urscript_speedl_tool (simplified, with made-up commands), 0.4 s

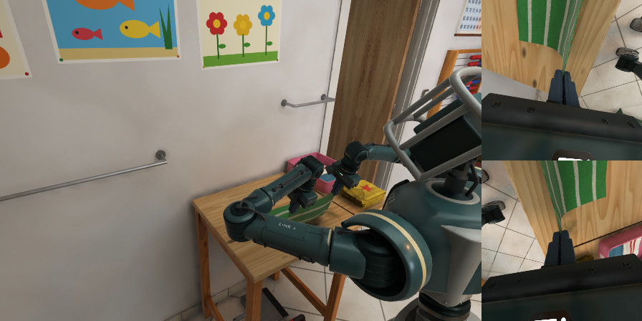R 391 581 937, -13 96 26, -51 -29 81, 2. L 197 582 815, -15 95 26, 50 30 -81, 2. Base. Camera 762, 0 43 90, 100 -1 0

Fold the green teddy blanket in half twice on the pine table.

right: speedl(in_tool([0.007, 0.068, 0.055, 0.27, 0.02, 0.00]), a=5)
right: rq_move(254)
left: speedl(in_tool([-0.001, -0.065, 0.052, -0.25, 0.00, 0.00]), a=5)
left: rq_move(255)
set_base([0.000, 0.000, 0.000])
